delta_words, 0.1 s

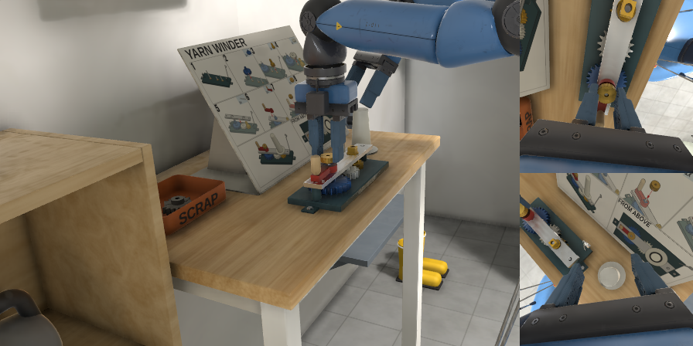R 187 235 1098, -52 83 -21, -38 -1 93, 74. L 96 279 863, 0 100 0, 87 0 -49, 27. Base. Camera 357, -3 33 94, 100 8 0

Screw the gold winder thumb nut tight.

R right 0 L right 1 cw 30 close 27 B500500500
